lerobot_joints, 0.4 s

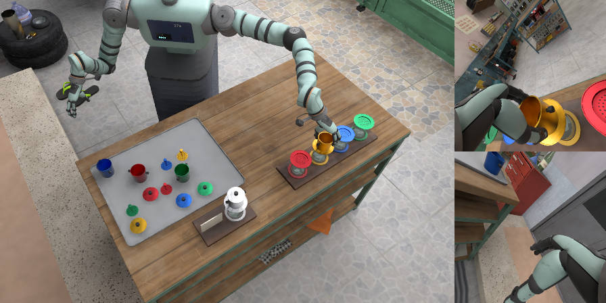R joints 14 22 21 137 64 -132 66, 425 -366 794, 0 0 -100, 94 -33 0, 81, tips 13 -10 103, 18 89 104, 3 90 105. L joints 73 90 -62 67 89 -88 98, 554 654 895, -4 1 -100, -32 -95 0, 49, tips 13 -13 104, 18 -77 107, 4 -73 106. Torso joints 147. Base. Camera 1384 381 1961, -57 -6 -82, -11 99 0
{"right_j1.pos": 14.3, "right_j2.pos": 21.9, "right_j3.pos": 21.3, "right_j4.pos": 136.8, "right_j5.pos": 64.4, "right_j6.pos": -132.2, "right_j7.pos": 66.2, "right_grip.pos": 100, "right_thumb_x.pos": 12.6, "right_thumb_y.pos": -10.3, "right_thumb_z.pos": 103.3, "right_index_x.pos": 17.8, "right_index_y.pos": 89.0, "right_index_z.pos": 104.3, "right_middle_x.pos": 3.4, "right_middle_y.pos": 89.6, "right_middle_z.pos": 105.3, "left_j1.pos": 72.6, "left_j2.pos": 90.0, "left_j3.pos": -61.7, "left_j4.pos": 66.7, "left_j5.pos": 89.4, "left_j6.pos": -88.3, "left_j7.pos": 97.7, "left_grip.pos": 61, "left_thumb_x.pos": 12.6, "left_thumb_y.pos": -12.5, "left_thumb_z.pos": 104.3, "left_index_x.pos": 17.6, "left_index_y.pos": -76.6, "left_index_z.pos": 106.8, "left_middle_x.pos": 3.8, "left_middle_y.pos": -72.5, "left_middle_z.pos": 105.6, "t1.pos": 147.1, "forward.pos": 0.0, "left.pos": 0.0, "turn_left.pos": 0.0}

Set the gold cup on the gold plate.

{"right_j1.pos": 14.3, "right_j2.pos": 21.9, "right_j3.pos": 21.3, "right_j4.pos": 136.8, "right_j5.pos": 64.4, "right_j6.pos": -132.2, "right_j7.pos": 66.2, "right_grip.pos": 100, "right_thumb_x.pos": 12.6, "right_thumb_y.pos": -10.3, "right_thumb_z.pos": 103.3, "right_index_x.pos": 17.8, "right_index_y.pos": 89.0, "right_index_z.pos": 104.3, "right_middle_x.pos": 3.4, "right_middle_y.pos": 89.6, "right_middle_z.pos": 105.3, "left_j1.pos": 71.4, "left_j2.pos": 91.3, "left_j3.pos": -61.3, "left_j4.pos": 68.3, "left_j5.pos": 89.1, "left_j6.pos": -85.6, "left_j7.pos": 98.4, "left_grip.pos": 65, "left_thumb_x.pos": 12.7, "left_thumb_y.pos": -10.9, "left_thumb_z.pos": 104.3, "left_index_x.pos": 17.6, "left_index_y.pos": -77.5, "left_index_z.pos": 106.8, "left_middle_x.pos": 3.6, "left_middle_y.pos": -74.4, "left_middle_z.pos": 105.6, "t1.pos": 147.1, "forward.pos": -0.1, "left.pos": 0.1, "turn_left.pos": 0.0}
